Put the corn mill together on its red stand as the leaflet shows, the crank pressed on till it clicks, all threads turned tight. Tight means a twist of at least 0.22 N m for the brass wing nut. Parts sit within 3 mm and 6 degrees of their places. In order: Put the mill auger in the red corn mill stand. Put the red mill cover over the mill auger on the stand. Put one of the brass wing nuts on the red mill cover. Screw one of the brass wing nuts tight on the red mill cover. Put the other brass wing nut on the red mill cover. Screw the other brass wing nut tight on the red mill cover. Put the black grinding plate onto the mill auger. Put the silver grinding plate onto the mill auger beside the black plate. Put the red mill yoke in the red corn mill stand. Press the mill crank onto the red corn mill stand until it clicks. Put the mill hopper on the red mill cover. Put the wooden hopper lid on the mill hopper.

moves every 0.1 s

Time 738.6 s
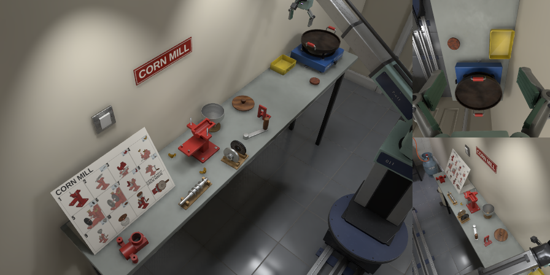C548 R616733652500600500424500565096e629686633

hold
R500498500
R500492500e500492500
R500484500e500484500
R500475500e500475500
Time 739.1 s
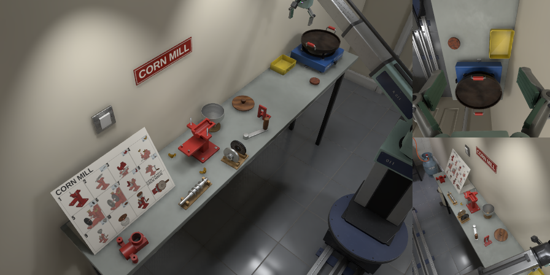C548 R616731652500600500424500565096e629683633

R500468500e499469500
R500469500e500469500
R500472500e500472500
R500475500e500475500
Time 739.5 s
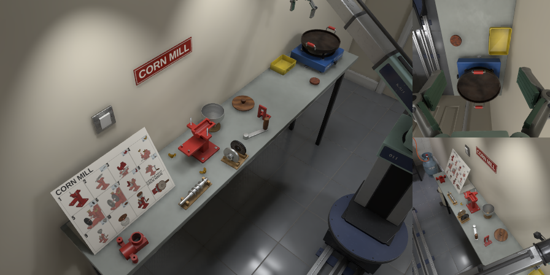C548 R616720652500600500424500565096e629673633

R500476500e500475500
R500473500e500473500
R500472500e500472500
R500472500e500472500
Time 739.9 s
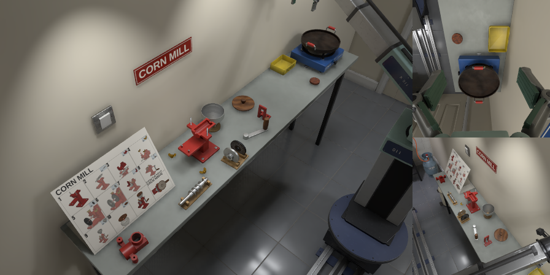C548 R616711652500600500424500565096e629664633

R500476500e500475500
R500483500e501481499
R500491500
hold
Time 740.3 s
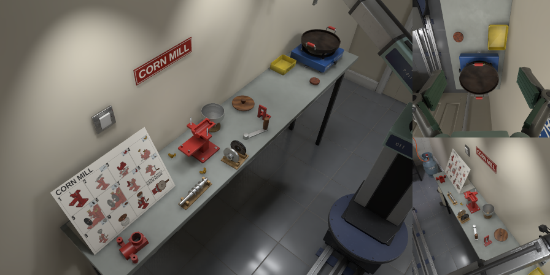C548 R616705652500600500424500565096e629658633

hold
hold
B502500500
B508500500
B519499500
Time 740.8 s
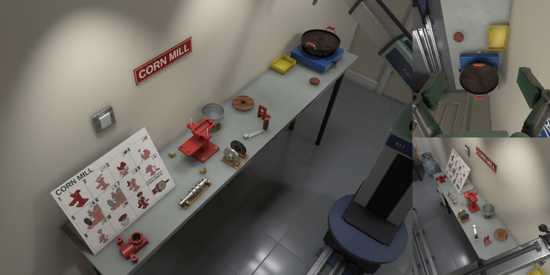C548 R616705652500600500424500565096e628658632

B530498500
B541498499
B550498499
B557498499
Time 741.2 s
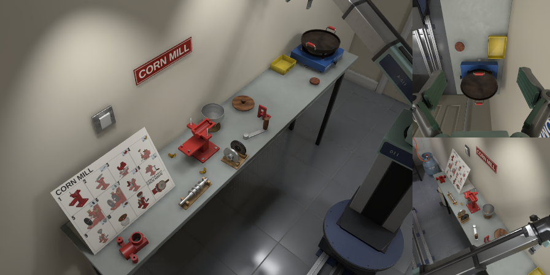C548 R605705640500600500424500565096e617657620

B563498499
B566497499
B568497499
B567498499
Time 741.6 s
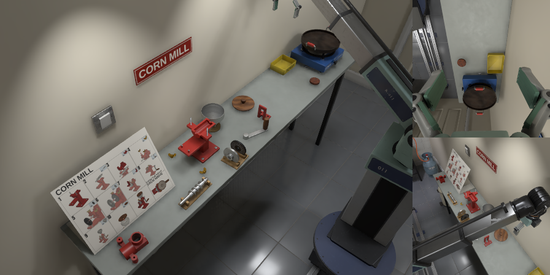C548 R586705620500600500424500565096e599657600

B565498499
B561498499
B555498499
B547498499
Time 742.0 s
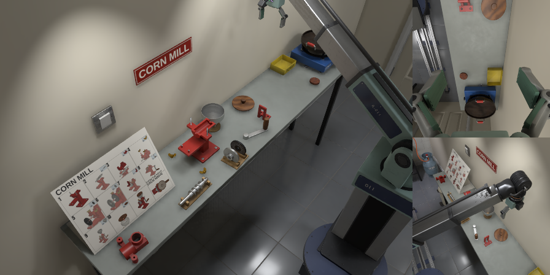C548 R568705600500600500424500566096e581657581

B537499500
B527499500
B516499500
hold
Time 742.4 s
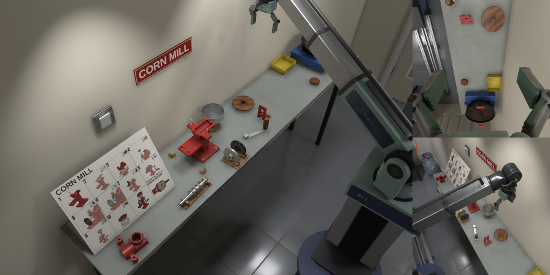C548 R560705591500600500425500566096e572657572

hold
hold
hold
hold
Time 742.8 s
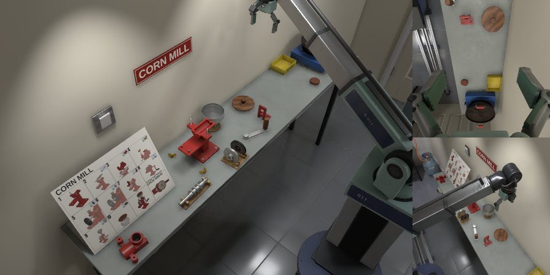C548 R560705592500600500425500566096e573657572

hold
hold
R496505492500504500500
R491511483500508500494
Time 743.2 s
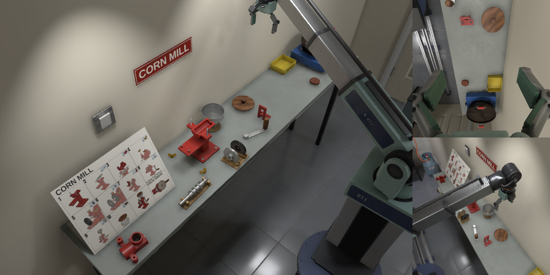C548 R560705590500600500426500567096e572658572

R484520468500514500500
R479526458500519500490
R475531450500523500500
R474533447500525500495
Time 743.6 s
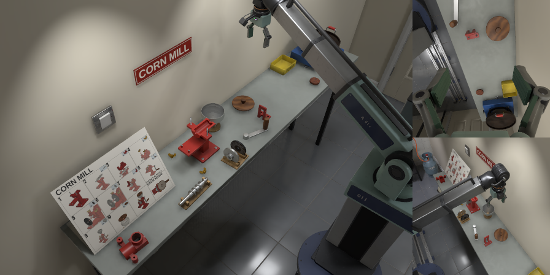C548 R552714576500600500442500582083e567665560

R473535446500526500500
R473535446500526500496
R473534447500527500500
R473535447500527500496
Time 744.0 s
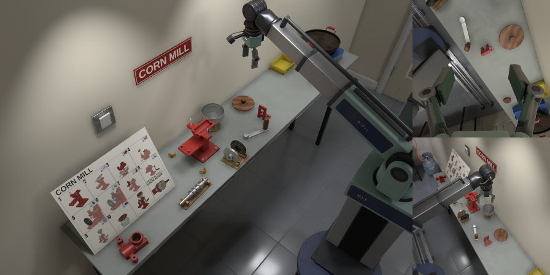C548 R543726558501600500470500595074e560676543

R473535447500527501500
R473535447500528501495
R473536448499528501500
R473537448499529500495
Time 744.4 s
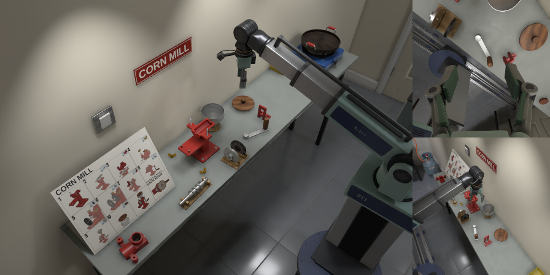C548 R534738541500600500502500600064e553686527

R473538449499530500500
R473538449500532500497
R473538450500534501500
R473538451500536501500
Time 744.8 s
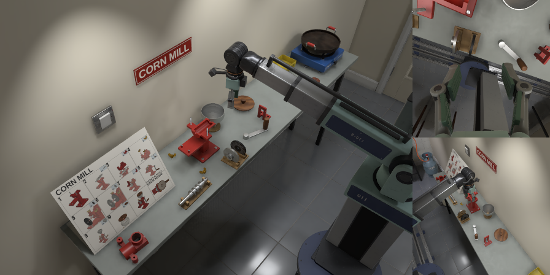C548 R525751524500600500538500592058e546698512

R473539451500537500500
R472538452500538500496
R472538452500539500500
R473537452500540501500
